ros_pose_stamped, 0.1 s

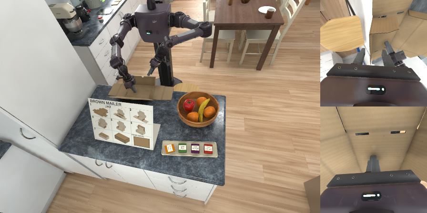R 648 -56 916, 7 20 -98, -100 -4 -8, 0. L 513 53 994, 42 -51 -75, 87 -2 50, 50. Base. Camera 1482 475 1885, -57 -23 -79, -22 97 -13
right_pose: {position: {x: 0.6479, y: -0.0559, z: 0.9164}, orientation: {x: -0.719, y: 0.686, z: 0.044, w: 0.100}}
right_gripper: {position: 0.0000}
left_pose: {position: {x: 0.5135, y: 0.0529, z: 0.9940}, orientation: {x: 0.713, y: 0.605, z: -0.007, w: 0.355}}
left_gripper: {position: 0.0497}
base: {forward: 0.0000, left: 0.0000, turn_left: 0.000}

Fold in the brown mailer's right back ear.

right_pose: {position: {x: 0.6472, y: -0.0566, z: 0.9017}, orientation: {x: -0.718, y: 0.687, z: 0.049, w: 0.097}}
left_pose: {position: {x: 0.5101, y: 0.0514, z: 0.9914}, orientation: {x: 0.699, y: 0.620, z: -0.014, w: 0.357}}
